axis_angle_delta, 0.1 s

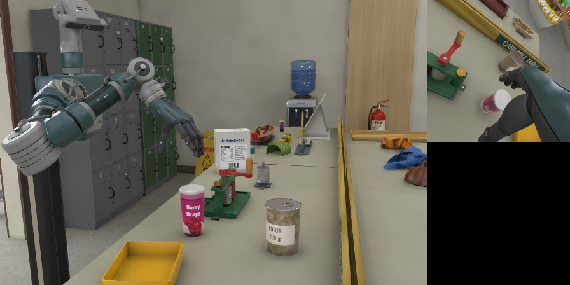R 457 -317 203, -1 1 -100, 95 -31 -1, 96, tips 15 -12 123, 21 106 124, 4 106 125, -13 107 122, -28 104 102. Camera 631 -1359 414, -8 98 -18, 100 8 -2

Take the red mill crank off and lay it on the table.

position: 0.4 1.3 0.1; rotation: -0.18 -0.09 0.98 2.5; thumb: 0.0 0.0 0.0
